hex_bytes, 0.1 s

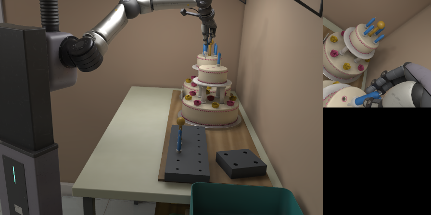R 198 194 1447, -1 100 -1, 50 1 86, 4, tips 13 32 104, 20 48 105, 5 49 105, -8 36 47. Base. Camera 547, 1 32 95, 100 -3 0

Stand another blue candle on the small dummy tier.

805818855800800800FFF800800800800800800800800800800800800800800800
